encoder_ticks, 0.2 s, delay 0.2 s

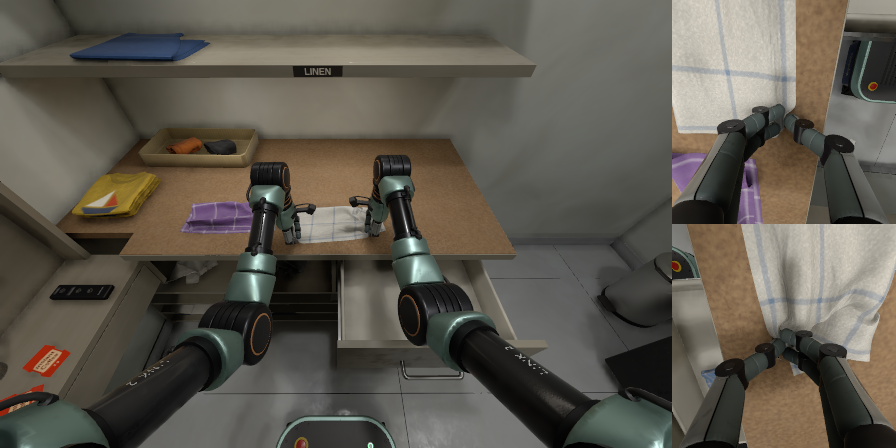R joints 43 -13 64 -5 -103 8, 631 -108 819, 8 9 -99, 100 -1 7, 0, tips 0 -7 146, 12 4 148, -12 5 146. L joints 37 -13 75 -6 -107 5, 604 124 819, 8 -9 -99, -100 0 -8, 1, tips 0 9 146, 12 -7 148, -12 -11 147. Torso joints 642. Base. Head 0 48. Camera 131 0 1402, 67 0 -74, 0 -100 0
2537,1899,2781,1987,876,2134,0,0,-7,146,12,4,148,-12,5,146,2468,1905,2904,1981,825,2107,1,0,9,146,12,-7,148,-12,-11,147,642,0,0,2048,2048,2593

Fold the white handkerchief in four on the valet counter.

2536,1899,2781,1988,875,2134,0,0,17,131,12,-19,135,-12,-15,137,2469,1906,2900,1983,823,2109,0,0,-18,130,12,16,135,-12,11,136,642,0,0,2048,2048,2593
